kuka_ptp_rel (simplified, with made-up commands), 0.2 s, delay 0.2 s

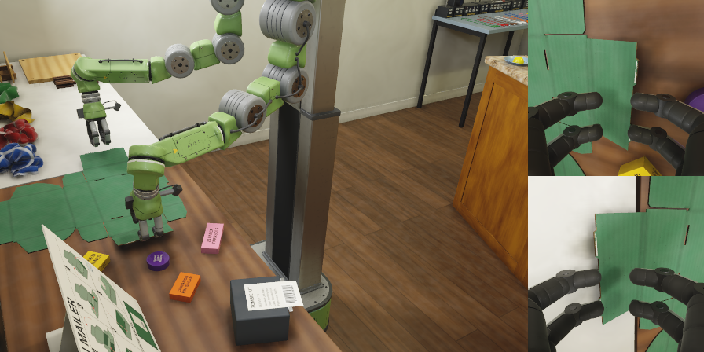R joints 16 -2 65 29 60 -121 -64, 528 -244 49, -1 34 -94, -1 94 34, 26, tips 19 -21 130, 18 21 130, -18 21 130, -18 -21 130. L joints 20 0 66 26 61 -121 -67, 525 274 49, 0 -35 -94, 0 94 -35, 25, tips 18 21 131, 18 -21 130, -18 -21 130, -18 20 130. Torso joints 738. Base. Camera 755 1310 800, -42 -76 -50, -88 47 3

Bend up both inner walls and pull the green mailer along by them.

R: PTP_REL {A1 -0.63, A2 0.58, A3 -2.65, A4 0.20, A5 -1.58, A6 2.97, A7 -1.62}
R: GRIP(26.3)
L: PTP_REL {A1 -0.64, A2 0.16, A3 -2.32, A4 0.41, A5 -1.46, A6 2.79, A7 -1.48}
L: GRIP(26.2)
